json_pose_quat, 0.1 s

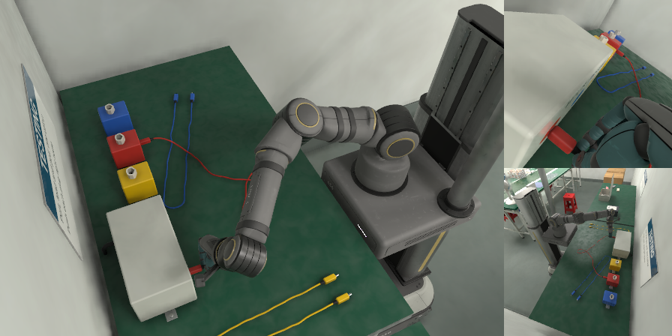R 575 75 47, 24 -1 -97, 0 -100 1, 0, tips 10 32 104, 14 46 105, 2 41 104. Base. Camera 652 544 940, -25 -59 -77, -92 40 -1
{"arm": {"position": [0.575, 0.075, 0.047], "rotation": [0.003, 0.993, 0.001, 0.120], "gripper": 0.000, "thumb": [0.010, 0.032, 0.104], "index": [0.014, 0.046, 0.105], "middle": [0.002, 0.041, 0.104]}, "base": [0.000, 0.000, 0.000]}

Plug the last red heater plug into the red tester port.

{"arm": {"position": [0.581, 0.074, 0.047], "rotation": [0.003, 0.993, 0.001, 0.121], "thumb": [0.015, 0.057, 0.093], "index": [0.017, 0.031, 0.098], "middle": [0.004, 0.035, 0.101]}}
